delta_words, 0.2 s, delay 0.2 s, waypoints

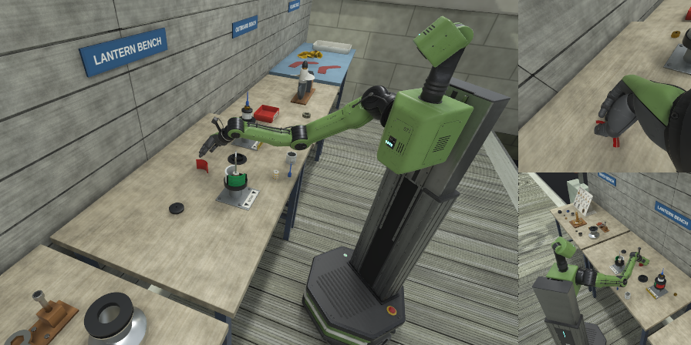R -221 700 1078, -67 67 -31, -13 31 94, 11, tips 13 17 125, 20 43 118, 5 42 114, -10 38 59. Base. Camera 778, 3 59 80, 100 -5 0

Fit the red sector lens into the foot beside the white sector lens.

R left 1 down 32 tipaway 0 open 2t500498500i500500500m499500500r500500500 B500500501
